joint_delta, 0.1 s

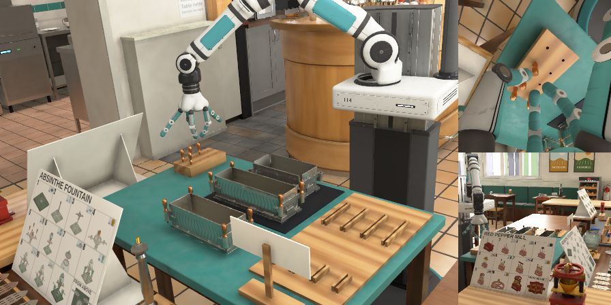R joints 58 45 84 0 51 -126, 388 -521 958, 0 0 -100, 38 92 0, 23, tips 0 -20 147, 113 -37 129, 12 16 147, -11 16 146, -113 -37 129. Torso joints 745. Base. Camera 1520 599 1497, -70 -61 -37, -62 78 -9

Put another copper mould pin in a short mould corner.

R499505501500494501499t500500500i500500500m500500500r499500501l500500500 B500500500
